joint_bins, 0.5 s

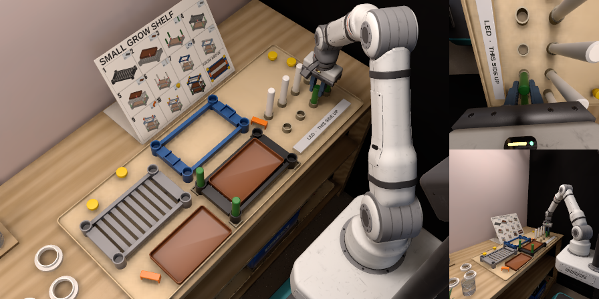R joints 36 35 105 0 39 48, 486 -310 79, 0 0 -100, 100 9 0, 21. Torso joints 481. Base. Camera -27 625 1286, 39 -40 -83, -71 -70 0

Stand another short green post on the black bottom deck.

128 120 126 128 138 128 20 128 128 128 128
